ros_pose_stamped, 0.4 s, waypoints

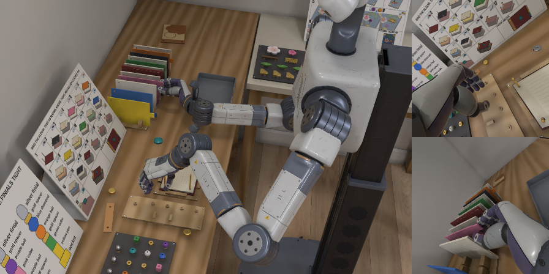R 612 -286 90, 98 -10 -14, -10 -99 1, 8, tips 15 35 124, 21 59 125, 4 58 125, -12 59 121, -28 61 109. L 498 201 95, 0 0 -100, -100 0 0, 31, tips 15 -24 125, 21 -70 126, 4 -70 126, -12 -70 122, -28 -72 110. Base. Camera 230 1342 1325, 9 -75 -66, -98 -17 6
right_pose: {position: {x: 0.6120, y: -0.2863, z: 0.0901}, orientation: {x: 0.754, y: -0.035, z: 0.655, w: 0.038}}
right_gripper: {position: 0.0080}
right_thumb: {thumb_x: 0.0153, thumb_y: 0.0353, thumb_z: 0.1244}
right_index: {index_x: 0.0205, index_y: 0.0586, index_z: 0.1254}
right_middle: {middle_x: 0.0037, middle_y: 0.0579, middle_z: 0.1252}
right_ring: {ring_x: -0.0124, ring_y: 0.0590, ring_z: 0.1214}
right_little: {little_x: -0.0277, little_y: 0.0605, little_z: 0.1094}
left_pose: {position: {x: 0.4982, y: 0.2013, z: 0.0953}, orientation: {x: 0.707, y: -0.707, z: -0.001, w: 0.000}}
left_gripper: {position: 0.0310}
left_thumb: {thumb_x: 0.0147, thumb_y: -0.0239, thumb_z: 0.1246}
left_index: {index_x: 0.0210, index_y: -0.0700, index_z: 0.1256}
left_middle: {middle_x: 0.0042, middle_y: -0.0699, middle_z: 0.1258}
left_ring: {ring_x: -0.0124, ring_y: -0.0704, ring_z: 0.1216}
left_little: {little_x: -0.0276, little_y: -0.0724, little_z: 0.1096}
base: {forward: 0.0000, left: 0.0000, turn_left: 0.000}

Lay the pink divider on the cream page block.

right_pose: {position: {x: 0.6147, y: -0.2864, z: 0.0906}, orientation: {x: 0.754, y: -0.034, z: 0.655, w: 0.038}}
right_gripper: {position: 0.0000}
right_thumb: {thumb_x: 0.0174, thumb_y: 0.0559, thumb_z: 0.1170}
right_index: {index_x: 0.0205, index_y: 0.0476, index_z: 0.1219}
right_middle: {middle_x: 0.0043, middle_y: 0.0520, middle_z: 0.1228}
right_ring: {ring_x: -0.0124, ring_y: 0.0527, ring_z: 0.1214}
right_little: {little_x: -0.0278, little_y: 0.0544, little_z: 0.1094}
left_pose: {position: {x: 0.4979, y: 0.2011, z: 0.0953}, orientation: {x: 0.707, y: -0.707, z: 0.000, w: 0.000}}
left_gripper: {position: 0.0309}
left_thumb: {thumb_x: 0.0147, thumb_y: -0.0237, thumb_z: 0.1246}
left_index: {index_x: 0.0209, index_y: -0.0694, index_z: 0.1257}
left_middle: {middle_x: 0.0042, middle_y: -0.0698, middle_z: 0.1259}
left_ring: {ring_x: -0.0124, ring_y: -0.0704, ring_z: 0.1217}
left_little: {little_x: -0.0275, little_y: -0.0722, little_z: 0.1096}
base: {forward: 0.0000, left: 0.0001, turn_left: 0.000}
